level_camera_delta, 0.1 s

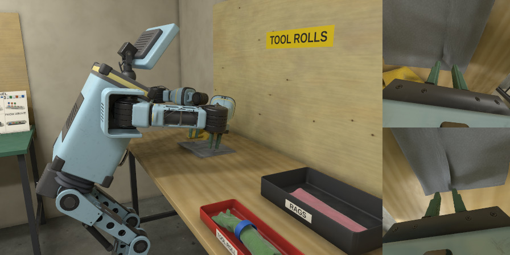R 99 454 1450, -20 98 -8, 90 22 38, 28. L 1 450 1650, -20 97 -9, -88 -23 -42, 28. Base. Camera 501, -1 24 97, 100 2 0

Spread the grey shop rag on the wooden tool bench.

R508485501504506491500 L502485506504500491500 B500500500
